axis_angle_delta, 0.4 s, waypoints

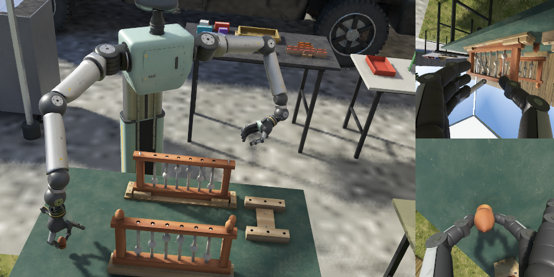R 513 -580 842, 0 0 -100, -53 85 0, 26, tips 0 -23 145, 23 95 136, 0 20 146, -23 94 136. L 317 399 944, 15 -91 -38, 99 16 0, 44, tips 0 32 145, 23 -30 147, 0 -30 146, -23 -30 147. Base. Camera 1757 -738 2199, -70 43 -57, 47 88 9

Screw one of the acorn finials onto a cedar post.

right position: 0.0 6.5 6.0; rotation: 0.02 0.01 1.00 19.2; gripper: 1.1; thumb: 0.0 1.2 -0.4; index: 0.0 -0.9 0.6; middle: 0.0 -1.9 -0.7; ring: 0.0 -1.0 0.6
left position: 0.0 0.0 0.0; gripper: 4.4; thumb: 0.0 0.0 0.0; index: 0.0 -0.1 0.0; middle: 0.0 0.0 0.0; ring: 0.0 -0.1 0.0
base: 0.0 0.0 0.0
